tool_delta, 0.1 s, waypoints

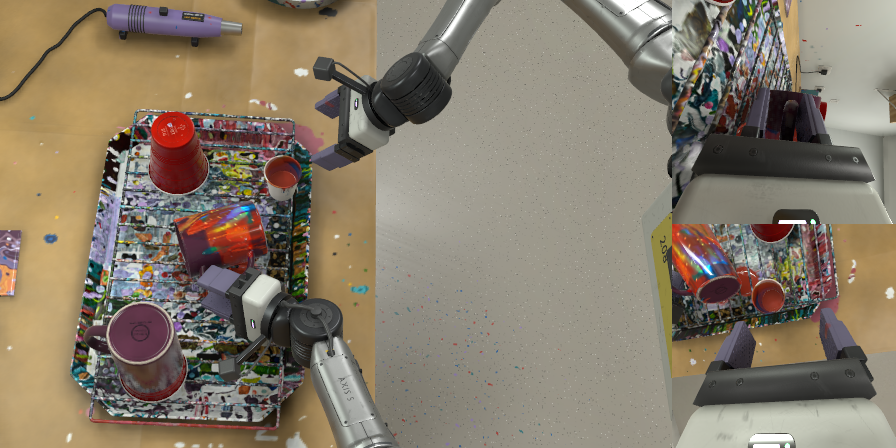R 81 1114 711, -64 77 3, 5 0 100, 80. L -76 1197 494, -85 26 46, -11 -94 33, 35. Camera 1275, 7 89 45, 100 -8 0

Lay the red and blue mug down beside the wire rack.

R504520471500499499500 L503490496506500505499
